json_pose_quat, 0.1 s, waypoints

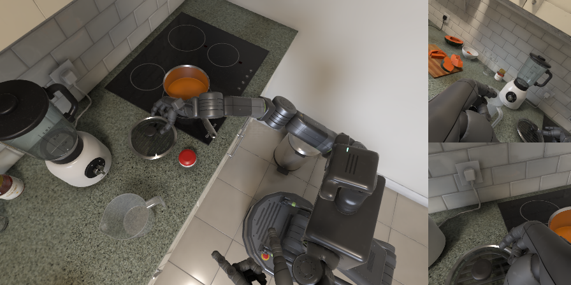R 771 68 108, 33 58 -74, 87 -50 0, 41, tips 15 9 124, 15 86 125, 6 44 75, -10 40 66, -22 39 60. L 375 282 321, 72 -58 -38, -64 -77 -4, 72, tips 15 12 123, 16 -105 124, 6 -44 75, -10 -40 66, -22 -39 60. Camera 452 322 775, 16 -39 -91, -87 -50 6
{"right": {"position": [0.771, 0.068, 0.108], "rotation": [0.181, -0.807, -0.468, -0.310], "gripper": 0.041, "thumb": [0.015, 0.009, 0.124], "index": [0.015, 0.086, 0.125], "middle": [0.006, 0.044, 0.075], "ring": [-0.010, 0.040, 0.066], "little": [-0.022, 0.039, 0.060]}, "left": {"position": [0.375, 0.282, 0.321], "rotation": [0.174, 0.777, -0.294, 0.528], "gripper": 0.072, "thumb": [0.015, 0.012, 0.123], "index": [0.016, -0.105, 0.124], "middle": [0.006, -0.044, 0.075], "ring": [-0.010, -0.040, 0.066], "little": [-0.022, -0.039, 0.060]}}

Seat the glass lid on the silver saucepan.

{"right": {"position": [0.785, 0.090, 0.079], "gripper": 0.037, "thumb": [0.015, 0.015, 0.124], "index": [0.015, 0.080, 0.125], "middle": [0.006, 0.044, 0.074], "ring": [-0.010, 0.040, 0.067]}, "left": {"rotation": [0.174, 0.777, -0.295, 0.529], "gripper": 0.071, "index": [0.016, -0.106, 0.124], "little": [-0.021, -0.039, 0.061]}}
